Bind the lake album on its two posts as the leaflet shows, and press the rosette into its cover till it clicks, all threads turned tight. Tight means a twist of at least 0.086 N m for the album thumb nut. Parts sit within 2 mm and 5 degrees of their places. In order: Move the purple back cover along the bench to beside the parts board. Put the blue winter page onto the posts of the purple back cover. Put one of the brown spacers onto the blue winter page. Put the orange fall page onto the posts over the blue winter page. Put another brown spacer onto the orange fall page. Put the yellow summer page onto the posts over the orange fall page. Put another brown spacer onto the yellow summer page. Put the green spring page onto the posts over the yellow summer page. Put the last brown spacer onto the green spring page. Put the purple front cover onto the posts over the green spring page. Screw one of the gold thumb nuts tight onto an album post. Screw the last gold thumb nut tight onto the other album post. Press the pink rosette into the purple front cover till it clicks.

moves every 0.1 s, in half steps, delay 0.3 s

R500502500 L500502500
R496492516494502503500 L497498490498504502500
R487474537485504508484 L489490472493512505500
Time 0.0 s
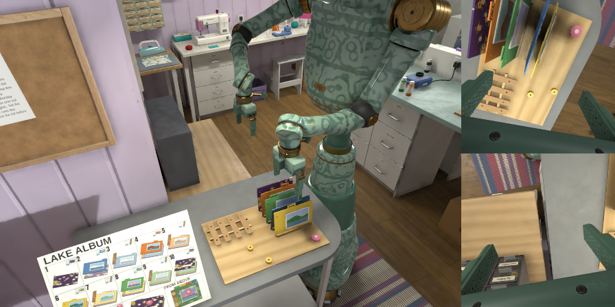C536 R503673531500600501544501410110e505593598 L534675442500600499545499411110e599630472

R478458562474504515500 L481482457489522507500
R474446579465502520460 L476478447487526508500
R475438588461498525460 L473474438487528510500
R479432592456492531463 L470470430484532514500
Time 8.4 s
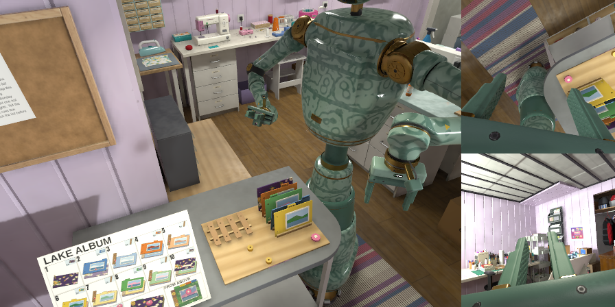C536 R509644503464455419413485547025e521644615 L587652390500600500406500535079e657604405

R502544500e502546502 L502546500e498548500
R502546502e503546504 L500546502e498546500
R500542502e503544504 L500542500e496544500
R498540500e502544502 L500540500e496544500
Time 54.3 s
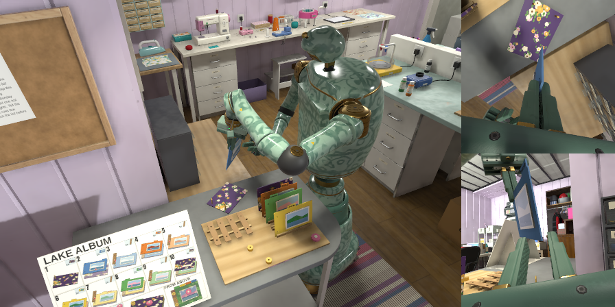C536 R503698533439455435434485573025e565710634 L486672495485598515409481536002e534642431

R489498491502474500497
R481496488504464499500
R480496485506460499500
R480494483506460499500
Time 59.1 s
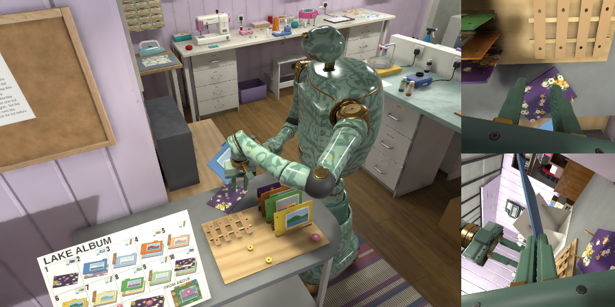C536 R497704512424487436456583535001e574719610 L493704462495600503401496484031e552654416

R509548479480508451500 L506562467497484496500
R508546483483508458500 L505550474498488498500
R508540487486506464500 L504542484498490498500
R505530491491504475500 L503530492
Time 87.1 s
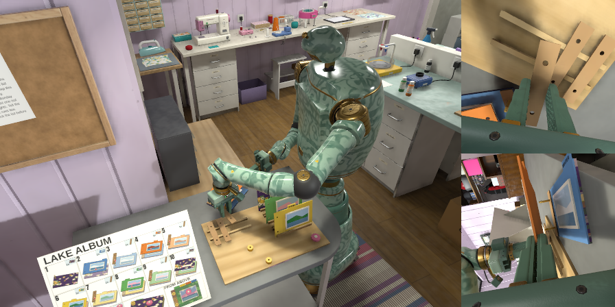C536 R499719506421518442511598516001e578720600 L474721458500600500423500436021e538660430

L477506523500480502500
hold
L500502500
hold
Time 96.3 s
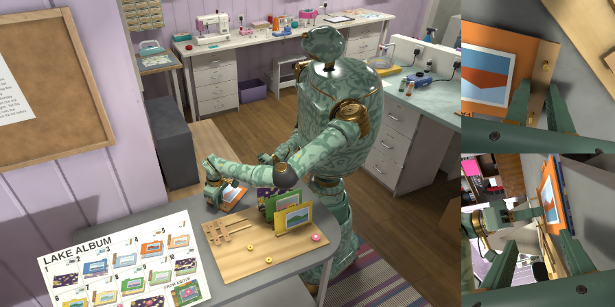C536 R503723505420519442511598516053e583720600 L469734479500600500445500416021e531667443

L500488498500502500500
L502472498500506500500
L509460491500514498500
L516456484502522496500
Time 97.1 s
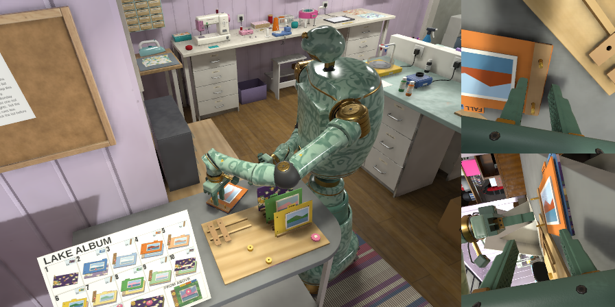C536 R503723505420519442511598516053e583720600 L471724476501600501435501424028e533662437

L539466460503554494500
L539466460503554494500
L541466463505552493500
L543470463505552493500
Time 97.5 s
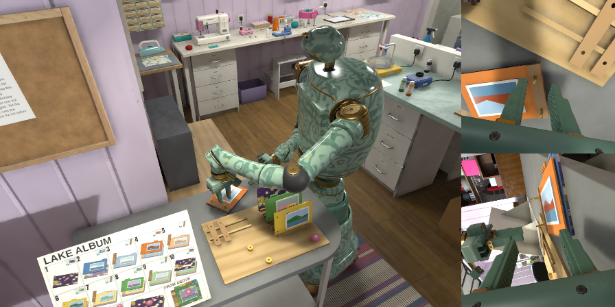C536 R503723505420519442511598516053e583720600 L478717470504600502414505449028e537660430

L545472463503554494500
L549474464503554494500
L551476466505554495500
L551476466505554495500
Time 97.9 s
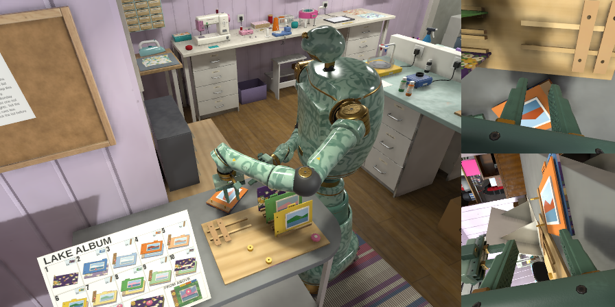C536 R503723505421519442511598516053e583720600 L488709461509600503401509490028e546656421

L551476464503554494500
L551476464503552492500
L551476466503552492500
L549478466505554495500
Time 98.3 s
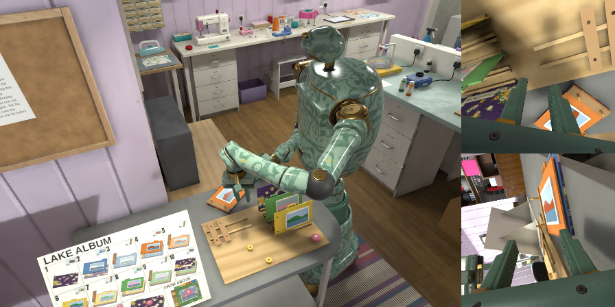C536 R503723505421519442511598516053e583720600 L499703453513599500405512530028e554654415

L552482468505554495500
L556488471503552494500
L555494477503552494500
L555502483505550493500
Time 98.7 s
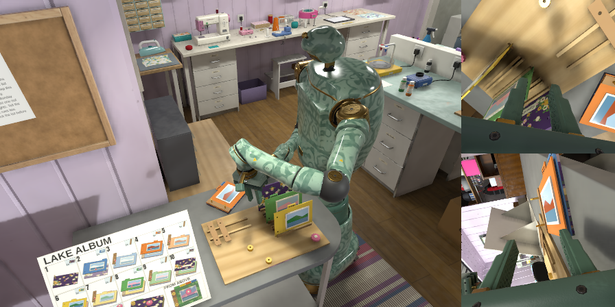C536 R503723505421519442511598516053e583720600 L509698446516599497424514564028e563651409

L550508488503542494500
L541508493502534496500
L525506497502520496500
hold
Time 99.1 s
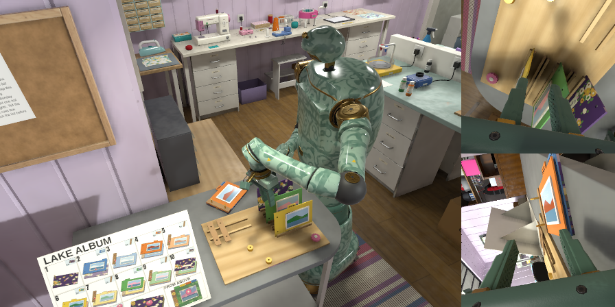C536 R503723505420519442511598516053e583720600 L521697442518598493454515587028e572650406

L500502500500500500500
L500502500
hold
L502504500500500500495
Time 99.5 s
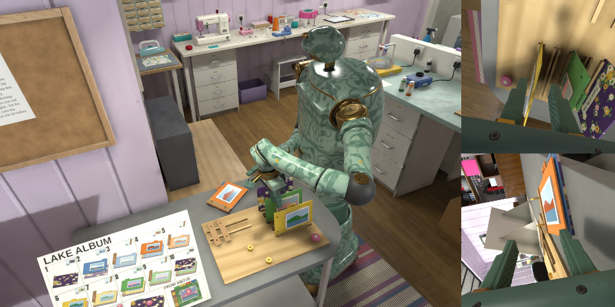C536 R503723505420519442511598516053e583720600 L525697441519598492465514593028e574650405

L502510500
L504518499500500500491
L506528497
L508534497502500502500
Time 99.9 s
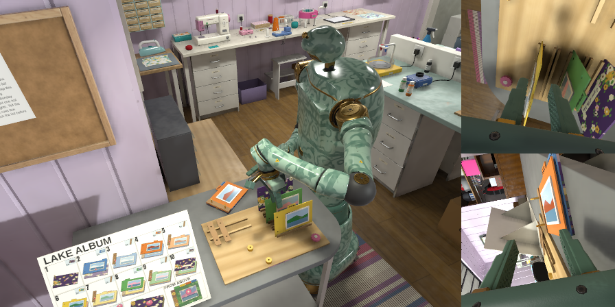C536 R503723505420519442511598516053e583720600 L525697441519598492465514593023e574650405

L508538497
L508540497
L506538497
L506532497
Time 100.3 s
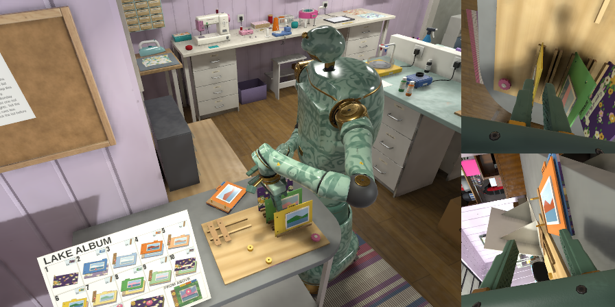C536 R503723505420519442511598516053e583720600 L526703440518598492465514593014e577652405

L504520499
L504512500
hold
hold
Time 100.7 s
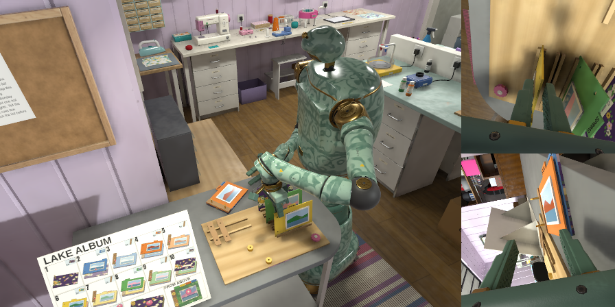C536 R503723505420519442511598516053e583720600 L528711440518598493465514593014e578654405

hold
L500502500500500500486
hold
hold
hold
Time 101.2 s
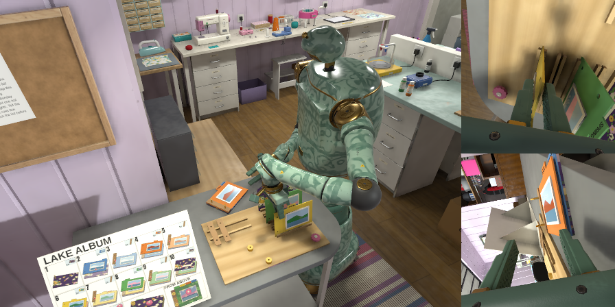C536 R503723505420519442511598516053e583720600 L528711440518598492465513593014e579654405

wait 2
R499492506505500507500 L500492502
R499480512510502515500 L500478502
R500472516513502522500 L500464502502500500500
R500468518517502526500 L500454502506500501500
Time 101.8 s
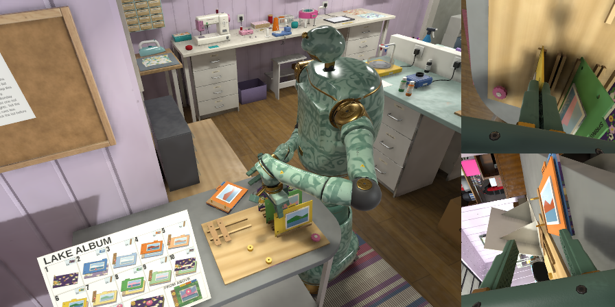C536 R503723505420518442511598516053e583720600 L528711440518598493465513593002e579654405

R498468520519502528500 L500444500508500503500
R498472520520502531496 L502436498508500503500
R500478520520502531500 L502428496510500503500
R500484520518502530500 L502424496512500503500
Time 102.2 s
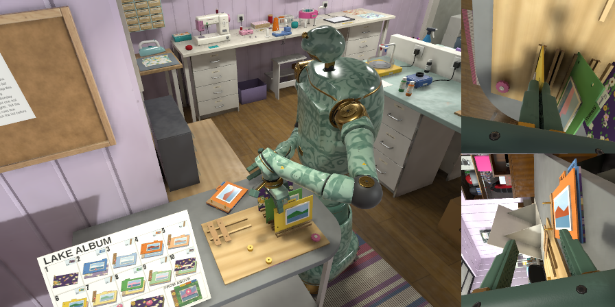C536 R503717509417511445494596527053e582720603 L528702440517598495465511593002e580650404

R499486522518502530500 L498424500514498504500
R500486520518502530495 L496430503512496503500
R500488520518502530500 L488444515510492503500
R500488520520502531500 L480456528507488505500
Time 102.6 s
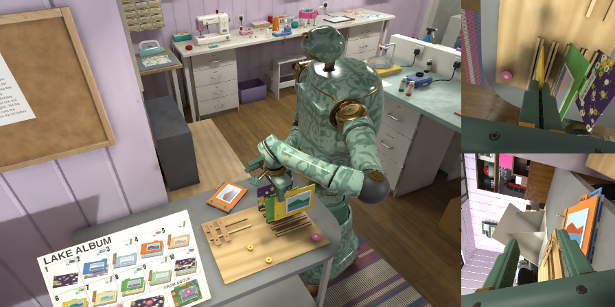C536 R503712513415499447474588541049e581719608 L528686439513599503465502593002e582645403

R500488520520504531500 L471472543505482505500
R500486520518504530495 L463484554505478505500
R500486520518502530500 L456492561503474504500
R500488520518502530500 L454498565503472504500
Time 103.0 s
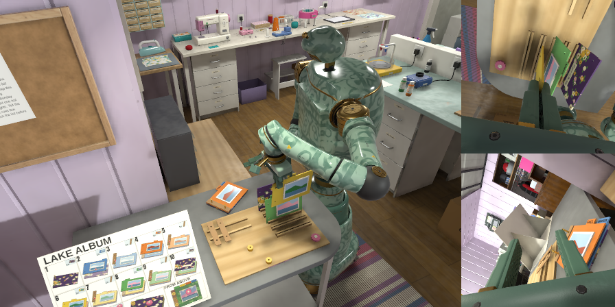C536 R502709518416488447456573553044e578719613 L525674444509599510458494591002e578643404

R500488520518502530500 L451500569501472504500
R502486518520502531495 L451500569501472506500
R502486518520502531500 L451500569501472506500
R502488518518502530500 L453500567503472506500
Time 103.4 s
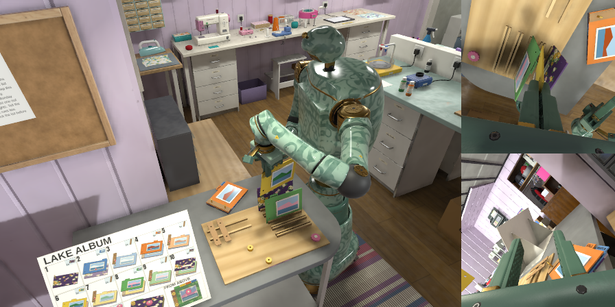C536 R502706522419476446443553563039e573717619 L515673457504599514441491580002e565643408

R502488518519502528500 L453500567503472504500
R502488518519502528495 L451500567503472504500
R502488518520502531500 L451500569503472506500
R502488518520502531500 L451500567501472506500
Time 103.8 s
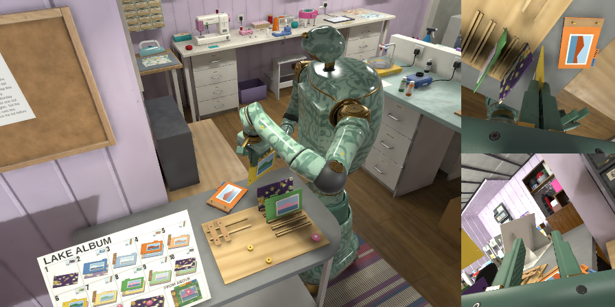C536 R502703525424467444435532569034e570715624 L506672469498599515428488568002e555643413

R504490519519502528500 L456500563501474506500
R502490516517502528496 L459500557503476504500
R502492514515502524500 L466500548503478504500
R501494510512502520500 L471500539501482504500
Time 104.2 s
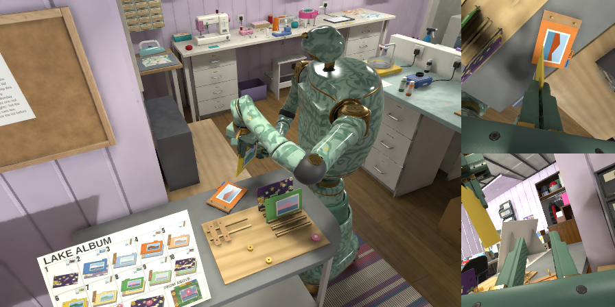C536 R502700530432459439432504573029e564711631 L494672485491598515415484550002e540642424

R501498506507500511500 L485500522
hold
hold
L500502498
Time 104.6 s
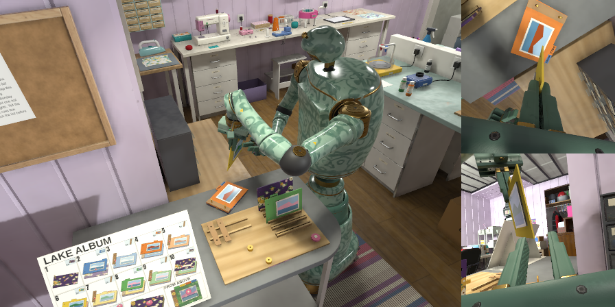C536 R503698533438455436434485574025e561709635 L486671495486598515409482537002e534641431

R500500500500498500500
R494498497502488500500
R489496491504478499497
R484496486504466499500
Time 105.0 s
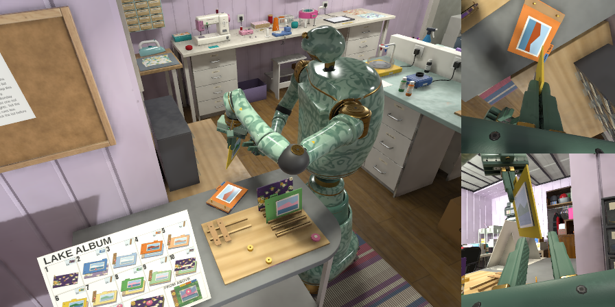C536 R503698533439455435434485573025e561709635 L486671495486598515409481537002e534641431

R482494486506460499500
R478492483506460499500
R480490479506464499493
R483488476506474499500
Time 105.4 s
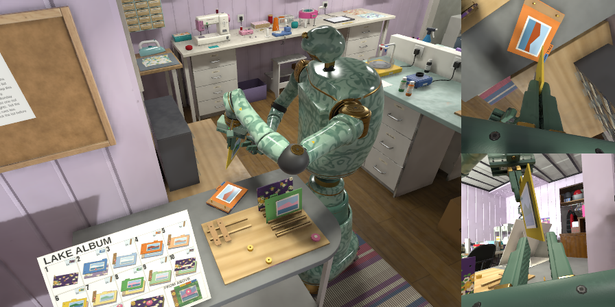C536 R501697531449456426423484562022e553704638 L486671495486598515409481537002e534641431

R487490476504484499500
R491492479502490500500 L502502500
R494494483
R497496490
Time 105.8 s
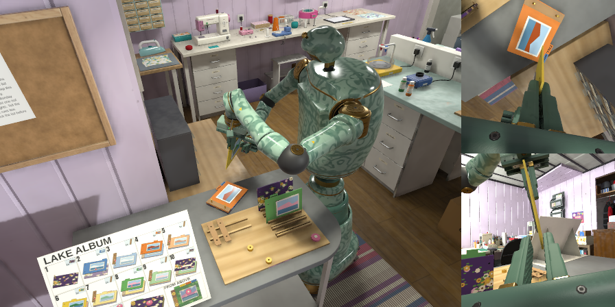C536 R496694526470460413410483539015e536694638 L486671495486598515409481537002e534641431

R500498496500502500485
hold
R500502500500500500500
R500502500
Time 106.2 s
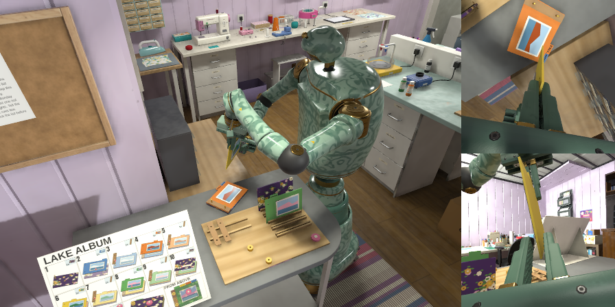C536 R494693523473461412408483536015e534693636 L486671495486598515409481537002e534641431

hold
hold
L502500500500500500514
hold
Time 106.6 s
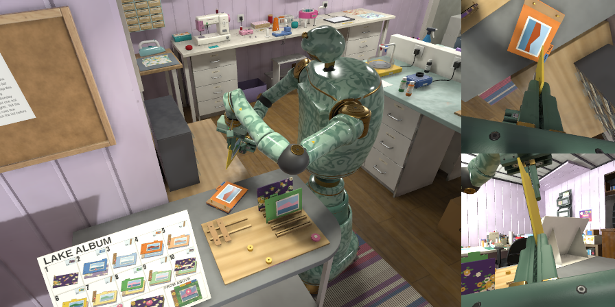C536 R494693523472460412409483537001e534693636 L486671495486598515409481537002e534641431

L500502500
hold
L502496500
L504484497
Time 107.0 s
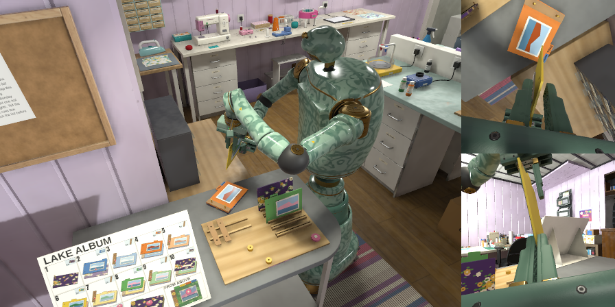C536 R494693523472461412409483537001e534693636 L486671495486598515409481537016e534641431

R503504504 L505474495500498500507
R505506511 L505470491e502484498
R506510515499500496500 L504476486500496500506
R507510511496502487500 L500488480500494498500
R506508501491504477500 L498506469499490496500
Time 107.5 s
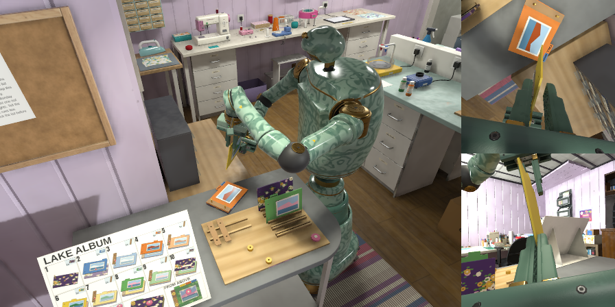C536 R495693524472461412409483537001e535693637 L487667494486598515409481536023e535638430

R505506491486506466500 L493526459497484496500
R504506480483506460500 L490546452497480496500
R503506474482508453500 L486562448497476496500
R501508474480508451500 L485570444497474494503
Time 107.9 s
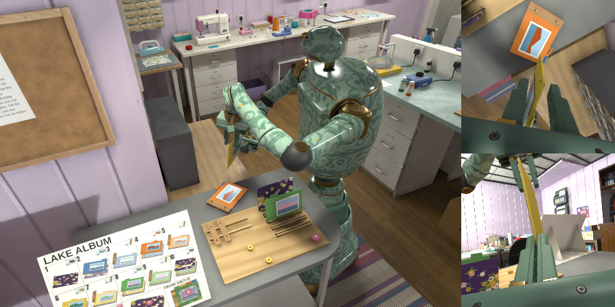C536 R496694525466461415408496539001e539697637 L487666488487598514406483530026e537638428

R503512476480508451500 L485572444497474494500
R503518476480510451500 L485572444497476494500
R503522478480510449500e560542453 L483574443497476494500
R502528480480508449500 L483572443497474496500
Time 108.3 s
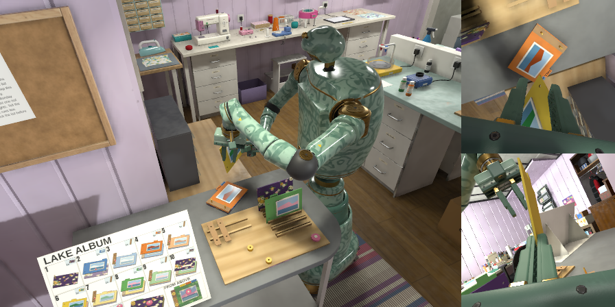C536 R496696520448465422415532542001e549707630 L484679477489599509402488513029e541645424

R502530482478508451500 L485572444497474496500
R502532482480510451500 L485572444495474493503
R502532480480510449500 L485572444495474493500
R505536478480508449500 L485572446497476496500
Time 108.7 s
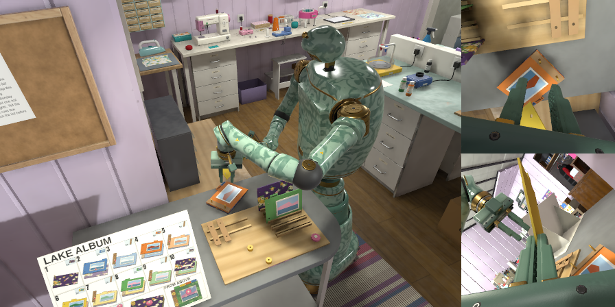C536 R497699515434475429434563540001e559713622 L480692466492600506400493497029e543650422

R504540480480508451500 L485572446497476496500
R506544481480508451500 L488568454497480496500
R508550483480508451500 L490564465497484496500
R508548485483508458500 L491554475498488498500
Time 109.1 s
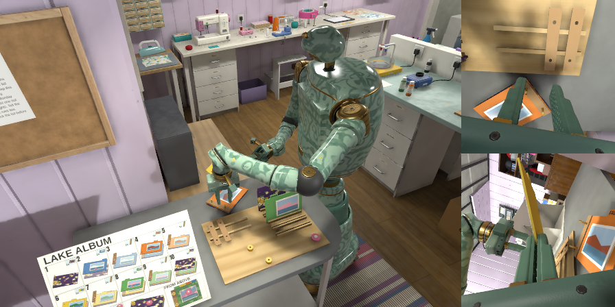C536 R497707510423495437469590531001e570718610 L477709453497600502403498477032e545658423

R508542487486506464500 L494544483498492500500
R505530491491504475500 L497532490500494500500
R504514497495502489500
hold
